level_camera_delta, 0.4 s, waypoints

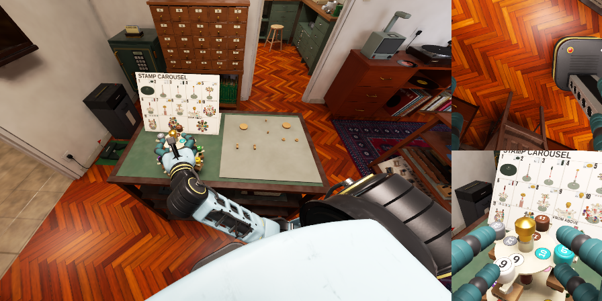R -162 374 316, -37 26 89, 92 0 39, 48, tips 19 -33 130, 19 32 131, -19 32 131, -19 -32 131. L -508 224 -54, 0 100 -1, 90 0 43, 112, tips 19 66 131, 19 -66 131, -19 -66 131, -19 66 131. Base. Head -26 52. Camera 622, 0 79 61, 100 0 0

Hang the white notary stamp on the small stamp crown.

R613552485500516500501t500500500i500501500m500501500r500499500 L501499500500500500500 B500500500
